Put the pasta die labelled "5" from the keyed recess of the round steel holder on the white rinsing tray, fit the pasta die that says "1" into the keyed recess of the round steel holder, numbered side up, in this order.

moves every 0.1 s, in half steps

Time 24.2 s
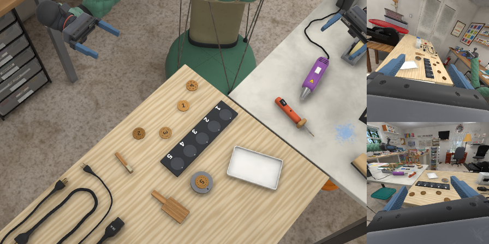C565 R448771442588507452455480413110e402865547 L621755436422507438437488577110e748755565

R499498503 L499498503
hold
R502498499
R504500495502500499500
R508500490504500499500
R513500484506500498500e502498479
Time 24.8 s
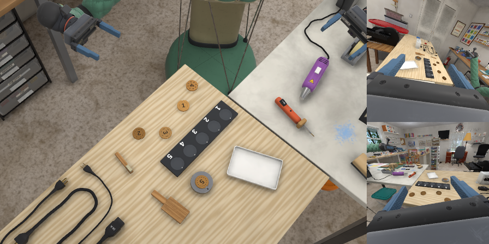C565 R449771441588508453455481413110e401864546 L621755436422507438437487577110e748755565

R520502479508498497500e508498473
R523502477509498499500e505496472
R527502472509500499500e503494469
R532504466511500498500e504494463 L501498504
R537506462513500498500e504490461
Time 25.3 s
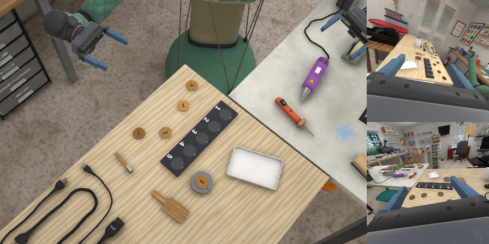C565 R456773433588510454455490411110e402863538 L621755436422507438437487577110e748755565

R542506459516500499500e507488457
R546506458516500499500e507486454
R551506458516500499500e506486452
R556508454517500500500e508482448
R561510451518500502500e509480445
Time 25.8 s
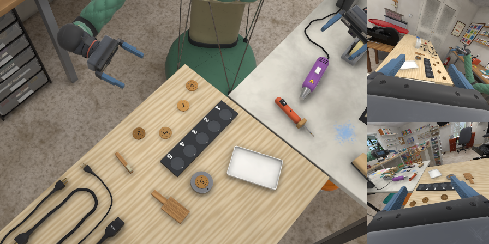C565 R469775421589516457456504410110e404859525 L621755436422507438437487577110e748755565

R565510453518502502500
R571512451521502502500
R571512451519502504500
R575514451521504505500e508468438
R577516454521506505500e505462441
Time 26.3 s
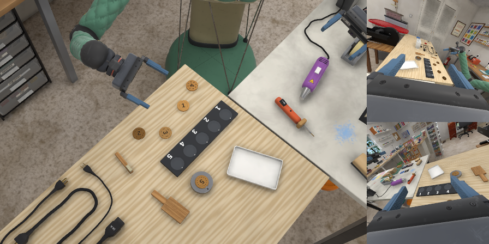C565 R491779405588527460454521414110e406852510 L622755436422507438437487577110e748755565

R577518457519506506500e510462440
R578520458518508509500e513460438
R580522457520508511500e513456438
R578524458520510511500e513452438
R573526462517512510500e512452443
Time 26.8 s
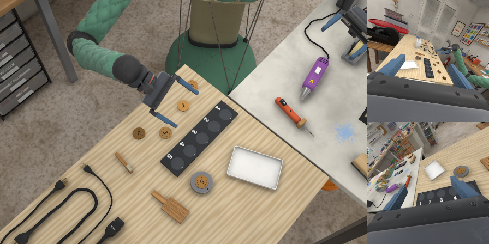C565 R513786392582542461446533422110e408840493 L622755436422507438437487577110e748755565

R570530464515512511500e513450445
R565532465514512513500e513446445
R559532466512514514500e511442446
R553534468510516515500e514444449
R548536467510516515500e515442451
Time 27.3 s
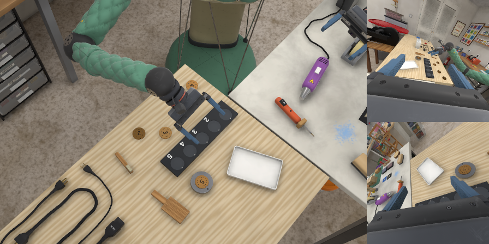C565 R531796381570557457433534435110e410825480 L622755436422507438437487577110e748755565

R541536467507518514500e514440454
R532536468506518515500e512440458
R524536469505518514500e513438459
R517534469502518513500e512442465
R510534469500520514500e513440467
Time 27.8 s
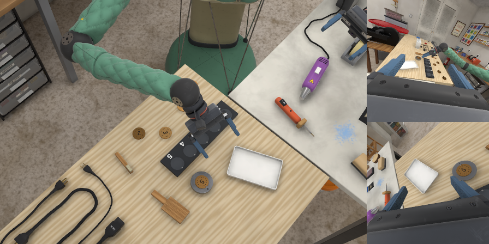C565 R539807372554568451419528449110e412808469 L622755436422507438437487577110e748755566

R504532471500520514500e513442469
R497528468499518513500e512442472
R490526468498516511500e512444475
R487522470495516511500e510446479
R482520471495516511500e509450482
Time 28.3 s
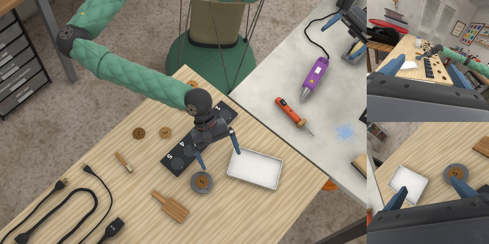C565 R539816362537572442408517464110e413792463 L622755436422507438437487577110e748755566

R479516473495516511500e512454482
R476514473494516509500e513458484
R475512474494514509500e510458486
R471510476493512507500e513462486
R474506479495510506500e512470489
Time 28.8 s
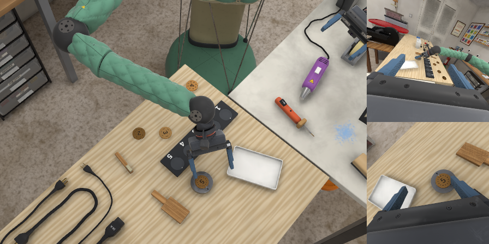C565 R532821354522572434403507476110e414779460 L622755436422507438437487577110e748755566

R472502480495510506500e510470490
R474504484495510506500e510472490
R477502484496508505500e509474492
R481496486495506503500e512482492
R483500493497504502500e510490493
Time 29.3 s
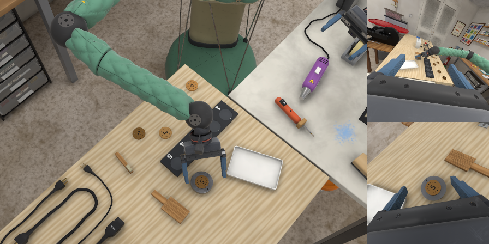C565 R526822349513569429401501484110e415771459 L622755436422507438437487577110e748755566

R487498495497504502500e510490493
R489500495e512498492
Re510500493
R497498502
hold
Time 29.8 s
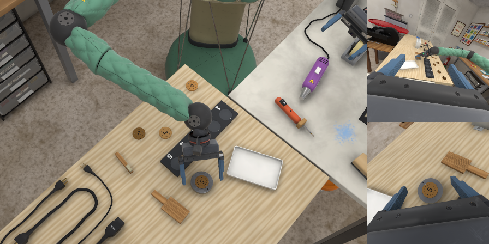C565 R524822348511568428401500485110e415769459 L622755436422507438437487577110e748755566

hold
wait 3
R497496502
R496494505
hold
hold
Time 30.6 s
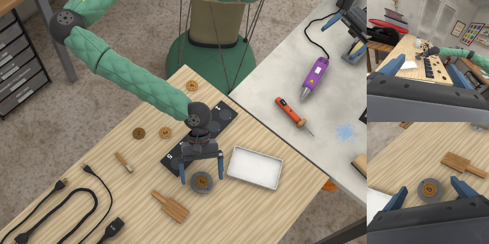C565 R524822348511568428401500485110e414769459 L622755436422507438437487577110e748755566

R498498501500500500460
R501506502500500500460
R501514502500500500460
R499518503500502500460
R498514504500502500479
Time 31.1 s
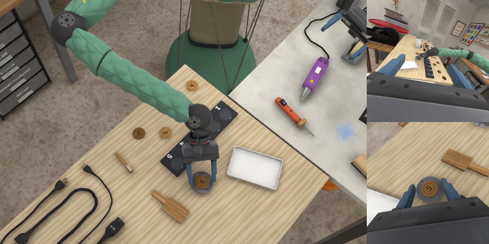C565 R524825348510569428401500486062e415771459 L622755436422507438437487577110e748755566

R498510504
R498506501
R498502501
hold
hold
R497496502498500501481
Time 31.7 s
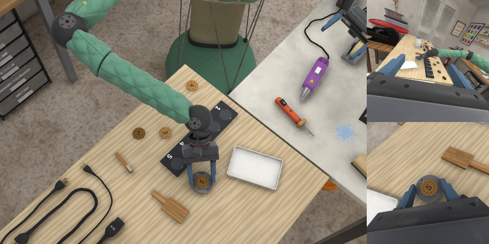C565 R524827348510569428401500486062e415772459 L622755436422507438437487577110e748755566

hold
hold
hold
hold
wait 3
R498490501500500500490
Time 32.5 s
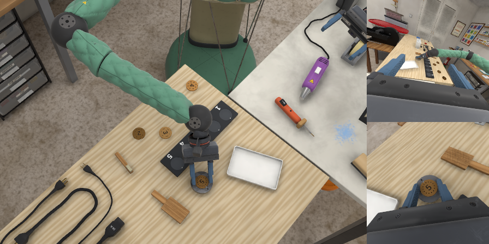C565 R524827348510568428401499486045e415772459 L622755436422507438437487577110e748755566

R501482502e512492492
R505472504e512486492
R515468507500498500500e516488489
R542470515500496500500e525488483
R566476522500492500500e539494476
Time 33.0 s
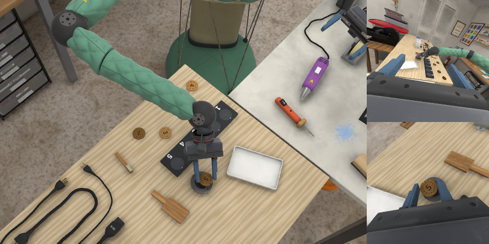C565 R529821349511568428401499485044e417768457 L621755436422507438437487577110e748755566

R584484527500490500500e552500469
R593492528499488498500e558506467
R598500532499488498500e564512466
R591504530500488500500e559512469
R587510527500488500500e558512472
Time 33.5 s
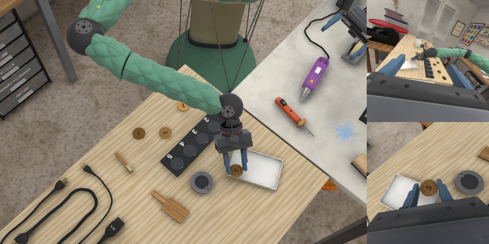C565 R554820357518568429403499474044e431768450 L622755436422507438437487577110e748755565

R579516526499490498500e559514474
R561518521499492498500e545518481
R539522514
R520522508
R509520506500498500500
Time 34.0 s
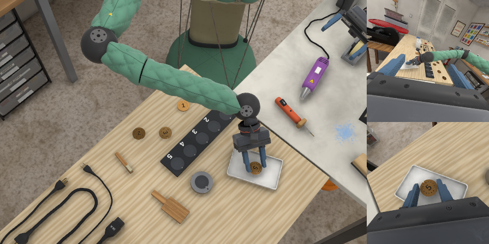C565 R569826361523568430405500469044e440772445 L622755436422507438437487577110e748755566

R502512503
R499506503
hold
hold
R499498503500500500518
hold
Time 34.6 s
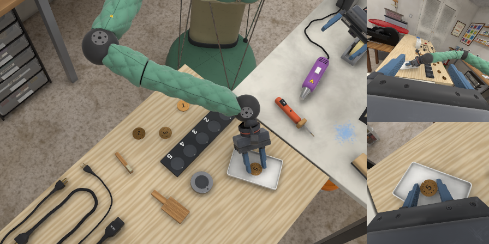C565 R570829361523568430405499468044e441774445 L622755436422507438437487577110e748755566

hold
hold
R497496502
hold
hold
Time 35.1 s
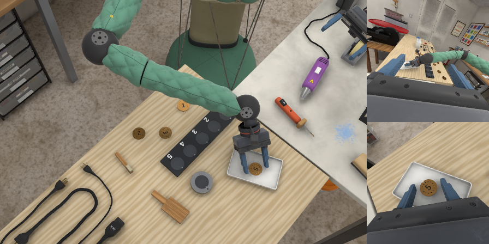C565 R570829361523568431405499468062e440774445 L622755436422507438437487577110e748755566

hold
R498484504
R491472508500496500500
R474466525501488502500
R455468543503480501500e444474524
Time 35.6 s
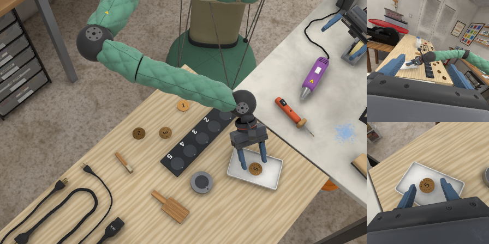C565 R566824365527569432407499462062e436771447 L622755436422507438437487577110e748755566

R439474559504472502500e423474536
R430480568504466502500e410476545
R427488570506464501500e413478553
R427492570507464503500e417476555
R428496572505464504500e417478560
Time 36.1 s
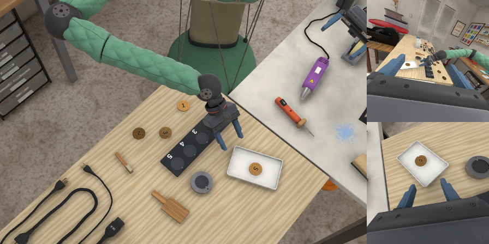C565 R550820381543572445422499438062e412764461 L622755436422507438437487577110e748755566

R428496572505464504500
R426500573505464504500
R426500573505464504500
R428502572505464504500
R428504572505464504500e444498563
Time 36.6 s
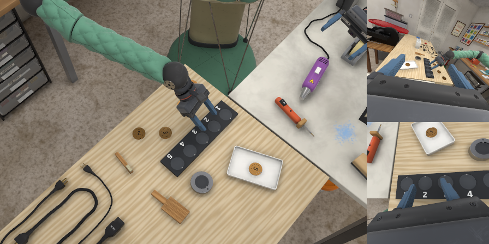C565 R529821402556575466449499414062e391760480 L621755436422507438437487577110e748755565

R428508572503464505500e447506564
R428508572503464505500e450514561
R438510562503470505500
R450514551502476503500
R465518537502482503500
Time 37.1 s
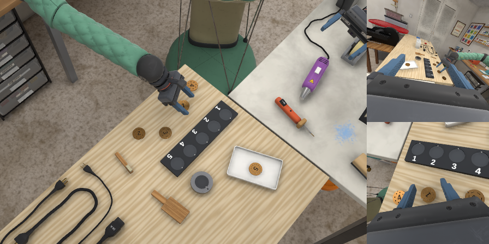C565 R513824419560578484475500403062e377762498 L621755436422507438437487577110e748754565

R476510521501488502500
R486508512501492502500
R493508507
R496506505
R498504504
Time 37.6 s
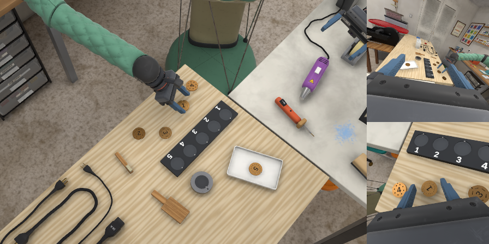C565 R510827421560579487479500402062e376764500 L621755436422507438437487577110e748754565

hold
R498500501
hold
hold
hold
R497502502
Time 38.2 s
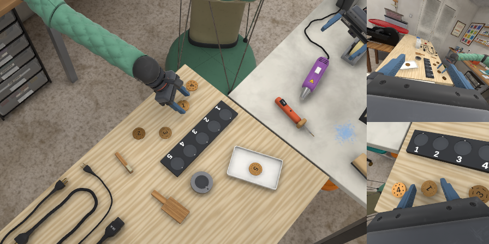C565 R510827421560579487479500402062e376764500 L622755436422507438437487577110e748754565

R497506502
R498510504499498498500
R498508504
R498506501
R498504501
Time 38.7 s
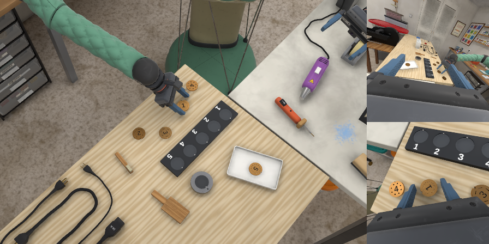C565 R510830421560579488480500402062e376766501 L622755436422507438437487577110e748754565

hold
hold
R499498503500500500480
hold
hold
hold
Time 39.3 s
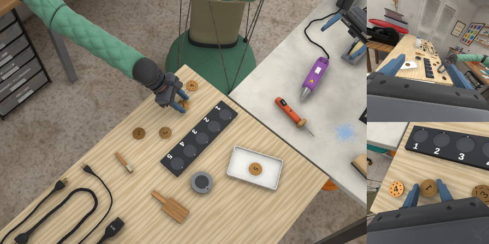C565 R510830421560579488480500402045e376766500 L622755436422507438437487577110e748754565

hold
hold
R499484498500504500490
R500474493500508500500
R501472484499518498500
R503474473499528498500
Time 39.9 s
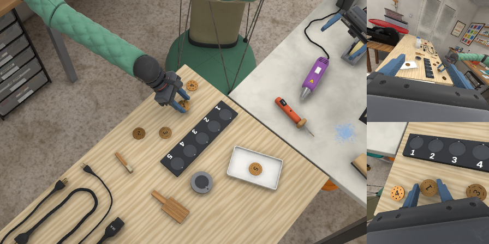C565 R511826418559578481470500405044e376764500 L622755436422507438437487577110e748754565

R506480467500534500500
R506486467500536500500e516482477
R505486465498538501500
R505488465498538501500
R505488465500538500500
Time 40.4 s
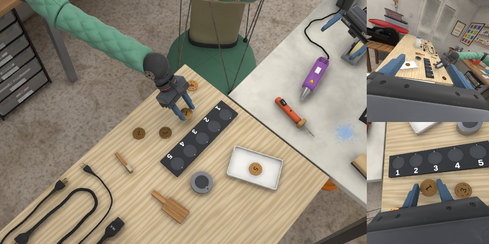C565 R513823409550579464442500419044e379760495 L622755436422507438437487577110e748755565

R503492466500538500500
R503494466500538500500
R506492467499538498500
R505492465497538499500e529500461
R505494465498538501500
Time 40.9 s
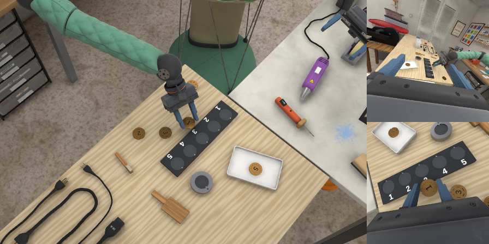C565 R514821398533578447415500447044e385760487 L622754436422507438437487577110e748754566

R505494465500538500500
R503498466500538500500
R503492466500538500500e544502455
R504494468500538500500e548498453
R504494468500536500500e550502453
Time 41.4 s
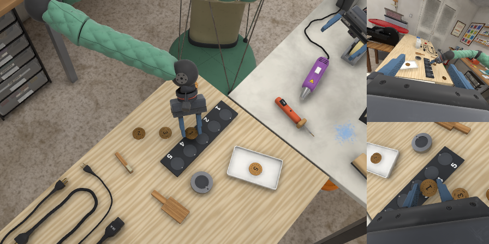C565 R516821388512579440402500481044e395761476 L622755436422507438437487577110e748755565

R504494468500536500500e549502454
R502496467498538501500e553504454
R503496466498538501500e553504454
R504498468500536500500e553508456
R506494467500538500500e557502456
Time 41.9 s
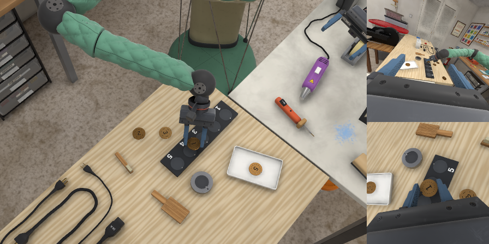C565 R517820378490579439401500516044e407761465 L622755436422507438437487577110e748754566

R504498468500538500500e558502457
R504496468500538500500
R504494468498538501500
R503498469498538501500
R503498469500538500500
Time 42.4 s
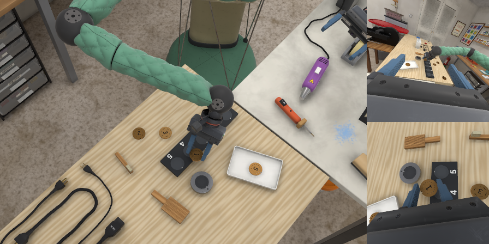C565 R518821368469579447414500551044e422762455 L622755436422507438437487577110e748754566

R506498469500538500500
R506498469500536500500
R504498468500536500500
R503498469498538501500
R504500471498538501500
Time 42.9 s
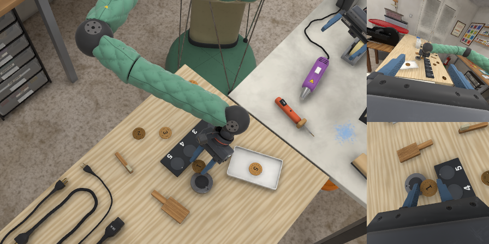C565 R520821359452579461437500578044e437764447 L622755436422507438437487577110e748754566

R506502469500536500500e571510473
R506504469500536500500e572508474
R505502475498534501500e569498477
R504506478500528500500e567488481
R503504483499520498500e556484483
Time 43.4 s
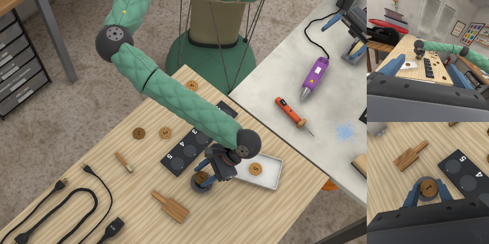C565 R522823351443579477462499593044e453763441 L622755436422507438437487577110e748754566

R502504489499514498500e543494488
R498506494500510500500e536494492
R499510498e530494494
hold
hold
